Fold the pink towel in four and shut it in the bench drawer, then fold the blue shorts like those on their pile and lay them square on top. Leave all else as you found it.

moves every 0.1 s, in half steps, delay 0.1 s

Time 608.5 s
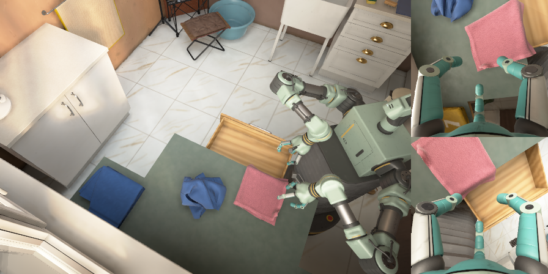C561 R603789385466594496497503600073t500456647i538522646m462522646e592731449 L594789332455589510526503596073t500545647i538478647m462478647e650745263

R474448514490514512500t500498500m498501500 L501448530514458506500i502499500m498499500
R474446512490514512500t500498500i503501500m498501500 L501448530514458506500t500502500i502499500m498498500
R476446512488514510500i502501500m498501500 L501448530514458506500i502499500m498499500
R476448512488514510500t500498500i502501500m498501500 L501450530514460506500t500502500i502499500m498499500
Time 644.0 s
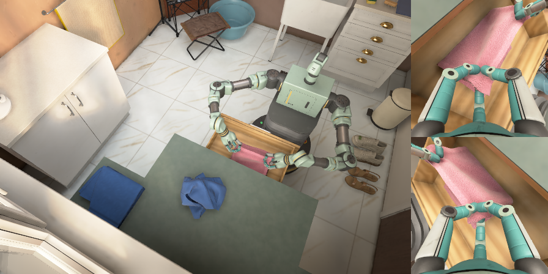C561 R551853424555577468423562516001t500491645i506498641m492507645e521817513 L593853405443577528444438556004t500511643i508498643m492495643e695823390

R521516532485500510500 L528516537486500509500
R522516534484500508500 L529516538486500509500e531524500
R522516534484500508500e494510549 L528516537486500509500e530528502
R522518534485500507500 L528516537484500508500
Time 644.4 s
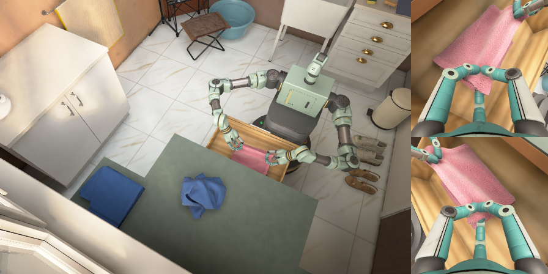C561 R554856429552576461420560511001t500491645i506498641m492507645e519819521 L597856410439576522447440560004t500511643i508498643m492495643e700827390

R522518531486500509500 L528516537484500508500
R522518531486500509500 L528520537485502507500
R522520531486500509500 L526522535486502509500
R520522530485500507500 L527522533488502507500
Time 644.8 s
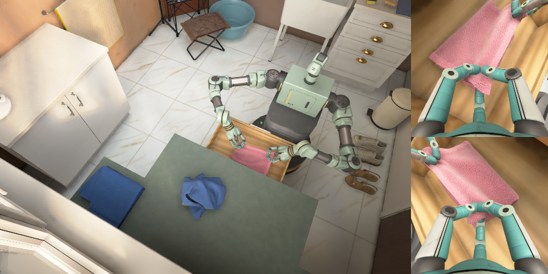C561 R557859433548576456418557507001t500491645i506498641m492507645e519820529 L600859416436576516449444565004t500511643i508498643m492495643e704830391

R518522529485500507500 L525522531488500507500
R516522526487500506500 L523522528488500507500
R516522523488500507500 L520522525488500507500
R514522520489500506500 L518522522489500506500
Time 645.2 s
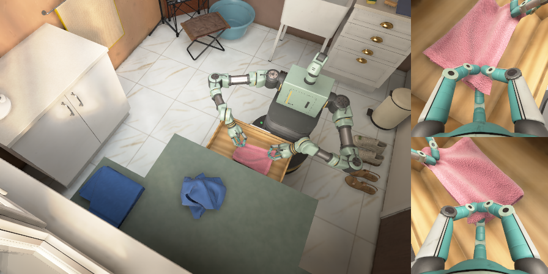C561 R560862437546574451416555503001t500491645i506497641m492507645e519822534 L603862419434574511451446568004t500511643i508498643m492495643e707832391

R513522515491500505500 L515522519491500505500
R510522512493500504500 L513522515
R508520509 L512520511495502504500
R505512506495500504500 L509514508
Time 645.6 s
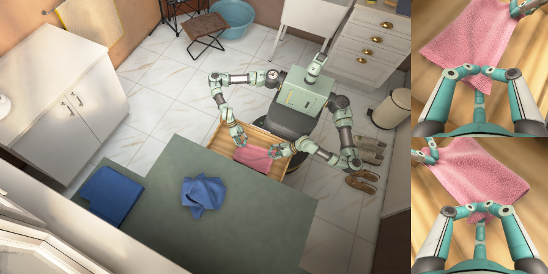C561 R561866439544573448415553501001t500491645i506497641m492507645e519823538 L604866422432573508452448571004t500511643i508498643m492495643e708835392

hold
R503500503 L505500503498500501500
hold
hold
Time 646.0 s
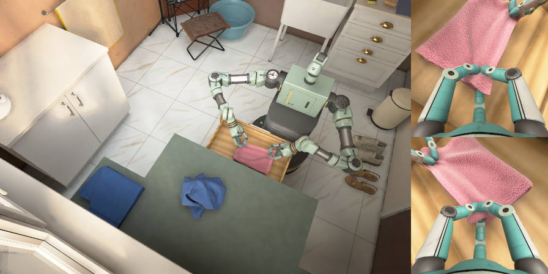C561 R562868439544572447414552500001t500491645i506497641m492507645e519824539 L605868422431572507453448572004t500511643i508498643m492495643e709837392

hold
R501494502t500521485i479492483m527482476 L504496502t500481489i475512480m525515480
R501492502t500507494i493500495m512490490 L504492502t500494496i489504492m511507492
Rt500490501i511510504m493501500 Lt500509502i507493501m493496501
Rt500484502i517513506m485506502 Lt500514503i514489503m486492503
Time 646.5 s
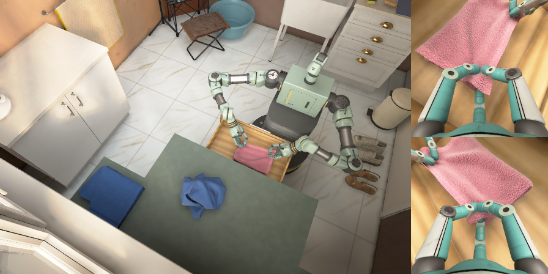C561 R562867439544572447414552500003t500489645i507497640m492507645e519824539 L605867422431572507453448572006t500513644i509498643m491495644e709837392

R501494502t500484502i519516507m484506502 Lt500515503i515488503m485491503
Ri512512504m488506502 Lt500509502i511492503
R503496500t500497500i503505501m496502500 Lt500502501i504497501m496498501
Rt500501500 Lt500499500
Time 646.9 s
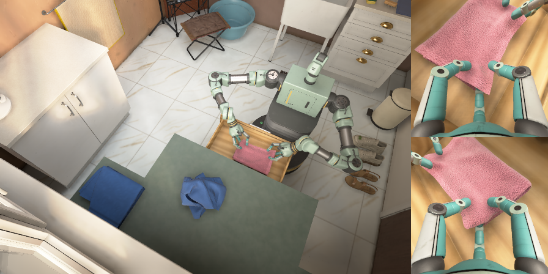C561 R561867439543572446414552500038t500473646i523513647m477513646e519824539 L605867422431572507453448572038t500527647i523486647m477487647e709836392

Li499501500m501501500
Rm501500500
R504498499 L506498501
hold
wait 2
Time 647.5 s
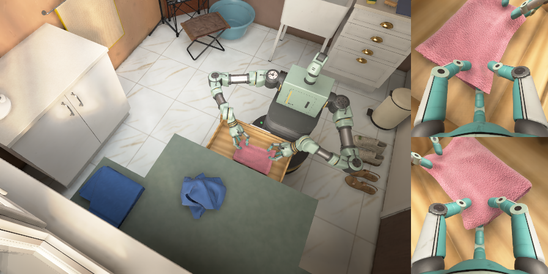C561 R562867439543572446414552500036t500474646i523513647m478513646e519824539 L605867422431572507453448572036t500526647i522487647m477487647e710836392

hold
R498496510 L511496501
R492494519t500499500m499500500 L523494502t500501500i501499500m499499500
R486492530 L532490505
R483490532 L537484504
R481486534 L537478504
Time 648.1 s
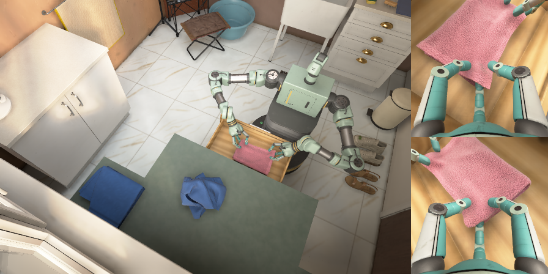C561 R560867442543572446414551500037t500473646i523513647m477513646e519823543 L609866423431572507453448572038t500527647i523486647m477487647e713836392

R480480532 L535472502
R480470532 L533462502
R480462532 L531454500
R483454527 L526446500
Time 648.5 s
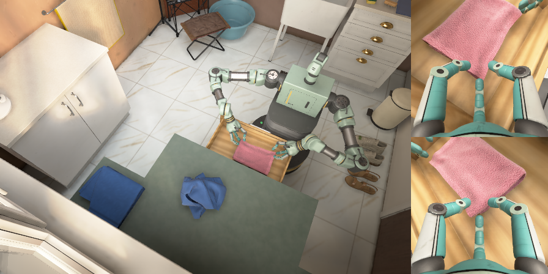C561 R556864447543572446414551500037t500473646i523513647m477513646e520821549 L614862423431572507453448572039t500527647i523486647m476486647e718832392

R486450521 L522444498
R490446516 L515444496
R492446512 L512444496
R493444511 L510444497
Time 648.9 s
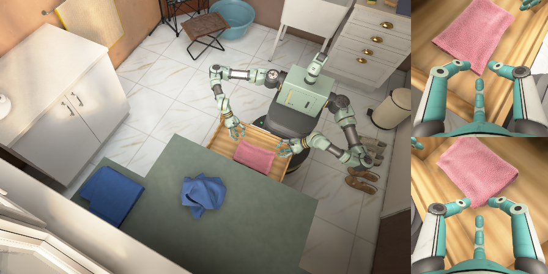C561 R554856451543572446414551500037t500473646i523513647m477513646e521818552 L617853422431572507453448572039t500527647i523486647m476486647e720826391

R495444509 L510444497
R495442509 L510446497
R496442508 L507446496
R498442507 L506450498
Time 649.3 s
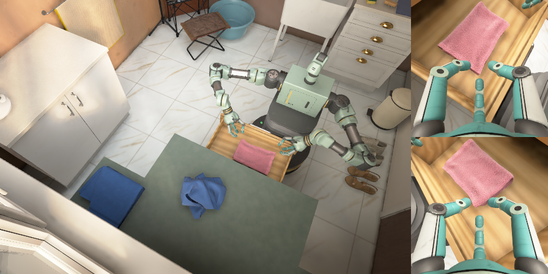C561 R553847452543572446414552500037t500473646i523513647m477513646e521816553 L618845422431572507453448572039t500527647i523486647m476486647e721821391

R499442506 L506452498
R500446503 L506454501
R500448503 L504458499
R501454502 L504462502
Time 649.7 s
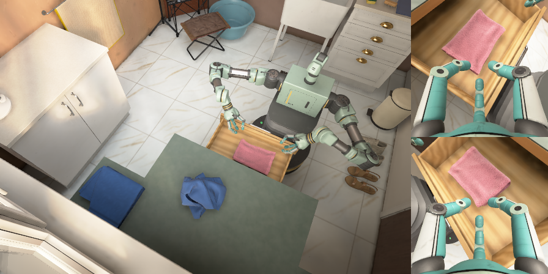C561 R552839453543572446414551500037t500473646i523513647m477513646e520814552 L619837421431572507453448572039t500527647i523486647m476486647e720816391

R503458503 L503468500
R503470500 L501476502
hold
hold
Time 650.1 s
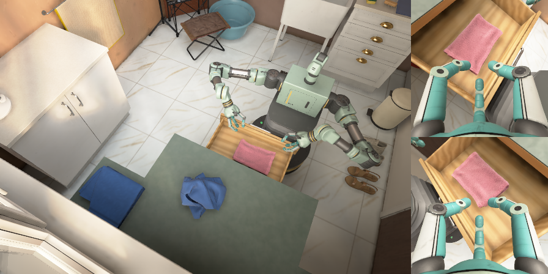C561 R552833453543572446414552500037t500473646i523513647m477513646e520813551 L619833421431572507453448572039t500527647i523486647m476486647e720814391

hold
hold
R503494503e502490499 L503496500
R503484503e500482500 L503486500e503484500
R501468502e499468498 L503470500e501470502
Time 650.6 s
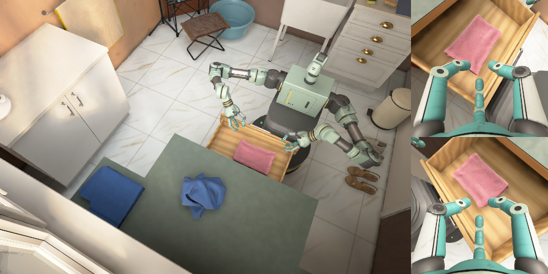C561 R552833453543572446414552500037t500473646i523513647m477513646e520812551 L619832421431572507453448572039t500527647i523486647m476486647e720813391

R503452500e499454496 L503452500e500452500
R503436500e498440494 L504436502e500440500
R503424500e499434493 L504424502e497430500
R503424500e499432493 L503424500e497430500
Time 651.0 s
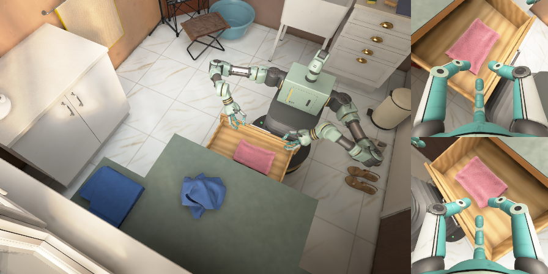C561 R552826453543572446414552500037t500473646i523513647m477513646e520807551 L619826421431572507453448572039t500527647i523486647m476486647e720807391

R503428500e499436493 L501426502e497434500
R503442500e499444496 L501440502e497446500
R501444502e499448496 L501446502e497450500
R503444503e499446496 L503446500e500448500
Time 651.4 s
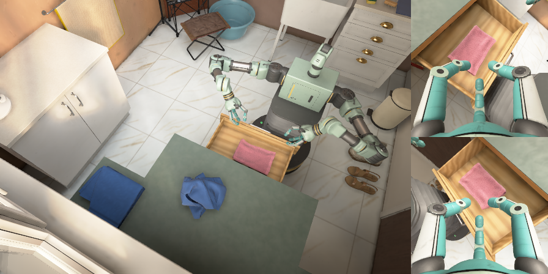C561 R552815453543572446414552500037t500473646i523513647m477513646e520796550 L619815421431572507453448572039t500527647i523486647m476486647e720796391

R503438503e499442496 L503440500e500444500
R504438502e499440496 L503438500e500442500
R503438500e499440496 L503438500e500442500
R503444500e500440497 L503444500e500446500
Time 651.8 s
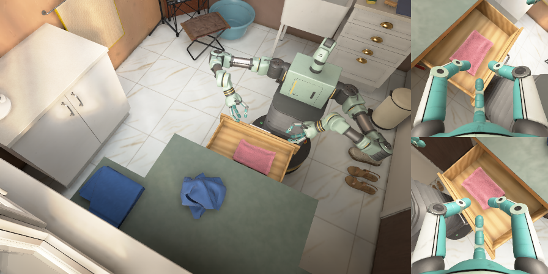C561 R552805453543572446414552500037t500473646i523513647m477513646e520785550 L619805421431572507453448572039t500527647i523486647m476486647e720784391

R503456500e499448498 L503456500e500456500
R503472500 Le503472500
hold
L503496503
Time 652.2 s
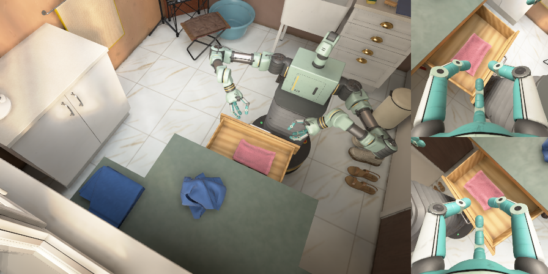C561 R552799453543572446414552500037t500473646i523513647m477513646e520779551 L619798421431572507453448572039t500527647i523486647m476486647e720779391

hold
hold
hold
R500504518500500503500t500501500m501500500
R496514537501500504500t500503500i498499500m502499500
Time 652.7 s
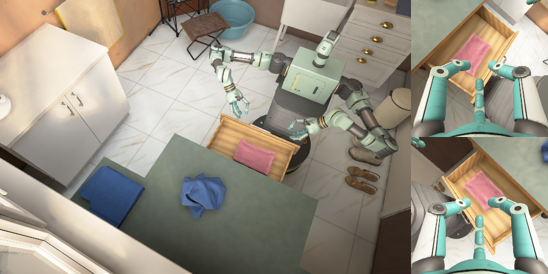C561 R552798453543572446414552500037t500473646i523513647m477513646e520778551 L619798421431572507453448572039t500527647i523486647m476486647e720778391

R493524555501502507500t500505499i493496498m506496498
R492530566501502507500t500503500i497498500m502499500
R493536570500502510500t500505498i493496497m507496497
R493542573502502512500t500512496i486492493m514492494
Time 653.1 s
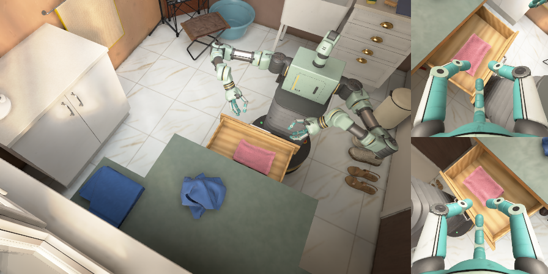C561 R550803461540574446413549501029t500477646i519511646m480511646e523779562 L619798421431572507453448572039t500527647i523486647m476486647e720778391

R494548575502502512500t500500501i499500500m500500501
R494554575502502512500t500505498i492496497m507496497
R497560575500502513500t500497503i505503504m496503504
R500564572501504514500t500503499i498498499m504498499e540500578
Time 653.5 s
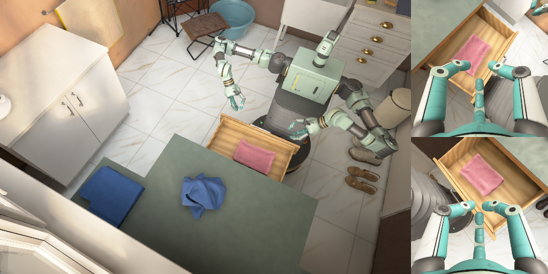C561 R549810471536576446410544502016t500482645i512507644m486508644e527778572 L619798421431572507453448572039t500527647i523486647m476486647e720778391

R503568570501504514500t500511495i488493493m513493493
R506570565501504514500t500503501i500500502m501499502
R510574559501502514500t500499503m498501504
R513578554501504514500t500497504i504503505m497502505
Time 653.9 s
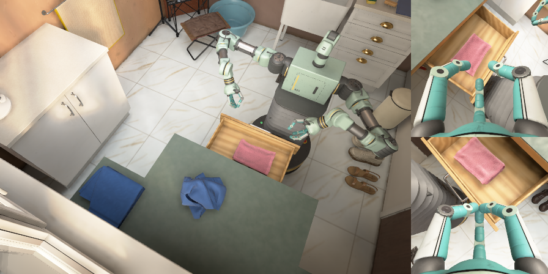C561 R549823484528579446407536505004t500489644i508504643m492504644e536778587 L619798421431572507453448572039t500527647i523486647m476486647e720779391

R518582547503504513500t500501501m499501501
R523584541503506510500t500508497i491495496m509495495
R526586535505508506500t500503500i498499500m502499500e510500510
R530590530505510503500t500505498i493496497m507496497e502504506
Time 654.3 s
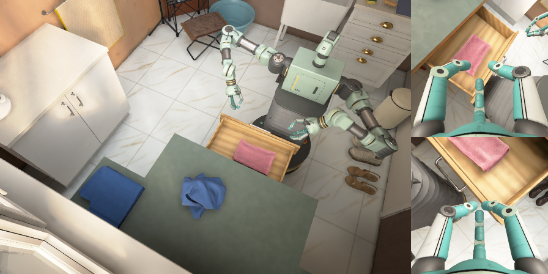C561 R550835490522581446405530507006t500489646i510506646m491505646e540776592 L619798421431572507453448572039t500527647i523486647m476486647e720778391

R527590524505510503500t500512494i485491490m516491490
R527588517504510502500t500503501i498499501m502499501
R520584509504510502500
R517580502503508500500t500503501i498499501m502499501
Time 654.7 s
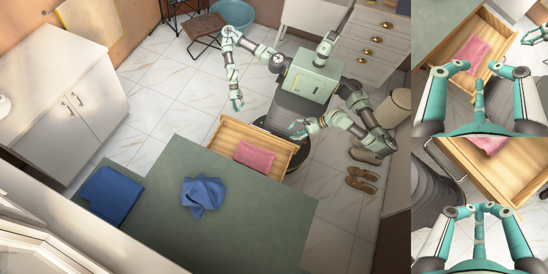C561 R554849495517583447405528513000t500492645i506503645m494503645e540777592 L619798421431572507453448572039t500527647i523486647m476486647e720778391

R509574495503508500500t500504498i496498498m504497498
R505568491t500505497i495497497m506497497
R501560489501504502500i495497497
R500552487501504502500t500505498m505497497
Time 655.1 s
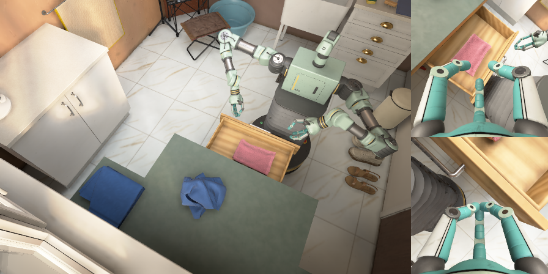C561 R556862494515584448405528517000t500493647i507504647m494504647e535780586 L619798421431572507453448572039t500527647i523486647m476486647e720778391

R501534492
hold
hold
hold
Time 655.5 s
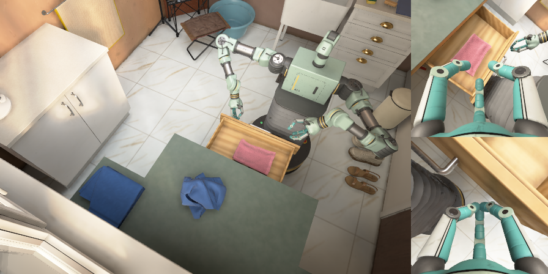C561 R556870492514584448406527519000t500493647i507504647m494504647e532783581 L619798421431572507453448572039t500527647i523486647m476486647e720778391

hold
R496498488497502500500
R488498476497504500500
R482500463494506499500
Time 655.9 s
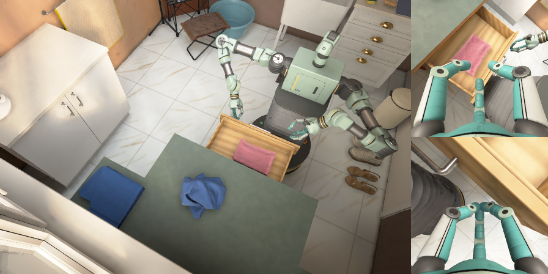C561 R555870491514584447406527519000t500493647i507504647m494504647e531783580 L619798421431572507453448572039t500527647i523486647m476486647e720778391

R478500454494506499500
R475500448494508499500t500504498
R467500437493508501500
R463502430494508499500
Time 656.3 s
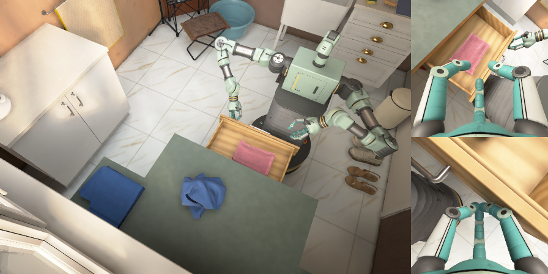C561 R552870486512582444407528522000t500492647i505503647m493503647e530784577 L619798422431572507453448572039t500527647i523486647m476486647e720778391

R460502426493508498500
R458502423493508498500m505498497
R457504422493510498500t500504497
R455504420493510498500i497500498m505498497
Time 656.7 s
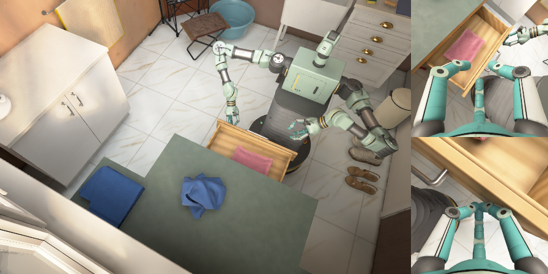C561 R547870475509580440408530526000t500492648i505502646m493503647e526787569 L619798421431572507453448572039t500527647i523486647m476486647e720779391

R454504419493510498500e477514431
R453504414492510496500i498501498
R452504413490512498500i499502498
R452504413492512499500t500505498m505499498
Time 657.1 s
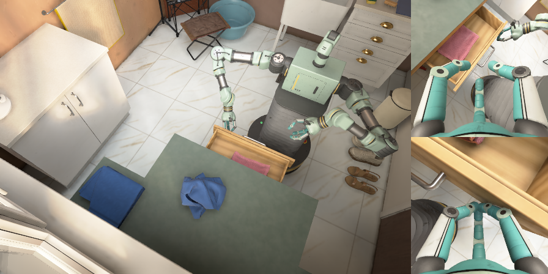C561 R540871463506577436410532530000t500490647i504501645m492502647e523789560 L619798422431572507453448572039t500527647i523486647m476486647e720779391

R453504414490512500500
R453504414490510500500t500504498
R453504414489510499500i500503500
R453504417490510500500
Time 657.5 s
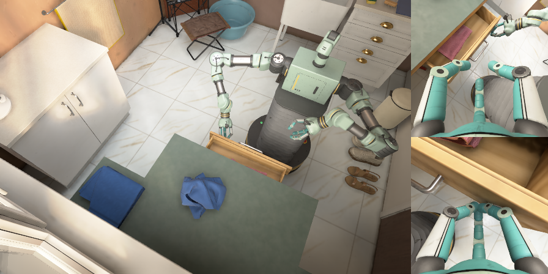C561 R532871449502572431412534533000t500490647i503501645m491502647e521793549 L619798422431572507453448572039t500527647i523486647m476486647e720779391

R454502419490510500500t500503498
R455502420490510500500m504499497e497520436
R458502423490510500500i501504500e498518437
R459502428490510500500t500503498i501504500
